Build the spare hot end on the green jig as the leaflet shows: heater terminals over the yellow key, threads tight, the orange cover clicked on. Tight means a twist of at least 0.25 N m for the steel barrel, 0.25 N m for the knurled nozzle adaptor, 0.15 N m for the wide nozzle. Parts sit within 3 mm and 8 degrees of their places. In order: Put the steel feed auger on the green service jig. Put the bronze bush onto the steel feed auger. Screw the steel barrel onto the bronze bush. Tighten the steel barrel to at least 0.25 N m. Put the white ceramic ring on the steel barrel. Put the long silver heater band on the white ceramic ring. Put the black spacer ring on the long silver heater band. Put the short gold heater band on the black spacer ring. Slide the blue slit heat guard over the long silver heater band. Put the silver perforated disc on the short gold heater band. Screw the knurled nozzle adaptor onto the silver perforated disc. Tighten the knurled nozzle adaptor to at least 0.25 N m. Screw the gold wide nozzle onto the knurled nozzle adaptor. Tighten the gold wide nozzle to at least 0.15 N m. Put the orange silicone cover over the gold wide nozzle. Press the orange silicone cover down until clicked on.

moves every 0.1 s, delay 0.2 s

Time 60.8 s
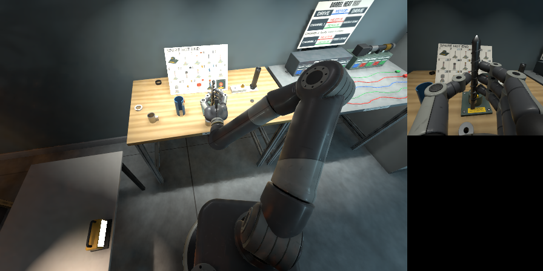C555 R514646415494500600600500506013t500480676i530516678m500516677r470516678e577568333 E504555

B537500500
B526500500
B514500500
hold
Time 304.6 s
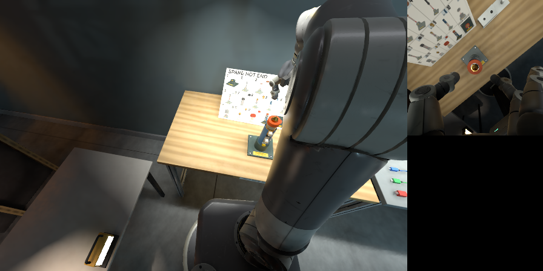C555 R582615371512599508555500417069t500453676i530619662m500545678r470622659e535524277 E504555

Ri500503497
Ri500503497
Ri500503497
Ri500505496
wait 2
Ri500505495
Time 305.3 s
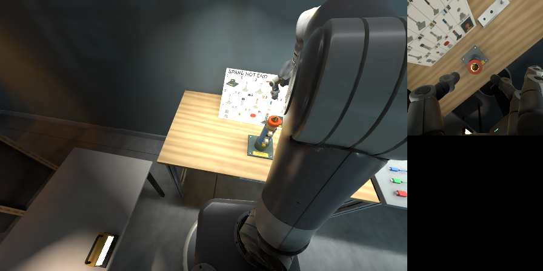C555 R582615371512599508555500417069t500453676i530616664m500545678r470622659e535524277 E504555

Ri500504496
Ri500504496
Ri500503497
hold
hold
Ri500503497
Ri500503497
Ri500503497
Ri500507494
hold
Ri500508493
Ri500503497
done
